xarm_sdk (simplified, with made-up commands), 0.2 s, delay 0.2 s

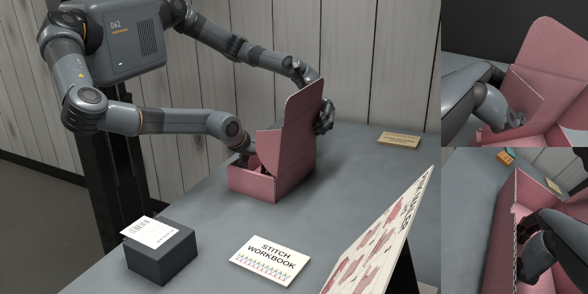R 514 30 19, 1 0 -100, 38 93 1, 55, tips 16 9 124, 27 79 125, 6 82 124, -16 84 121. L 637 137 163, -3 -88 -47, -100 3 0, 26, tips 17 -24 123, 25 -66 124, 6 -67 124, -14 -64 121. Base. Camera 1089 -874 627, -55 72 -43, 81 58 -8
right.set_servo_cartesian([514.4, 30.0, 18.7, 179.7, 0.3, 157.7])
right.set_gripper_position(486)
right.move_thumb(16.4, 9.1, 123.6)
right.move_index(26.5, 79.3, 124.6)
right.move_middle(5.6, 81.7, 124.4)
right.move_ring(-15.9, 83.6, 121.1)
left.set_servo_cartesian([636.6, 137.1, 162.6, 179.7, -62.1, -91.7])
left.set_gripper_position(229)
left.move_thumb(16.9, -24.2, 123.0)
left.move_index(25.3, -66.4, 123.9)
left.move_middle(5.6, -66.9, 124.0)
left.move_ring(-14.1, -63.7, 121.1)
base.move(0.0, 0.0, 0.0)

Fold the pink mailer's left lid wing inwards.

right.set_servo_cartesian([513.2, 27.0, 2.4, 179.7, 0.0, 157.7])
right.move_thumb(16.4, 11.2, 123.9)
right.move_index(26.5, 81.8, 124.3)
right.move_middle(5.6, 82.8, 124.5)
right.move_ring(-15.9, 83.0, 121.1)
left.set_servo_cartesian([639.5, 137.7, 160.6, 179.4, -62.1, -91.4])
left.set_gripper_position(52)
left.move_thumb(17.7, -32.7, 121.8)
left.move_index(25.2, -61.1, 123.7)
left.move_middle(5.6, -63.7, 124.0)
left.move_ring(-14.0, -60.0, 121.1)
